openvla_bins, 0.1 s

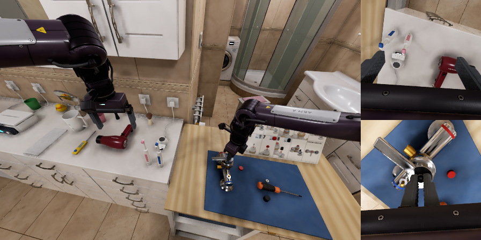R 245 179 654, 0 75 67, 71 -47 53, 8. L -227 18 476, 0 75 66, -100 0 0, 110. Base. Camera 731, 0 -75 -66

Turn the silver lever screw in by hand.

128 128 128 128 159 155 0 128 128 128 128 128 128 255 128 128 128
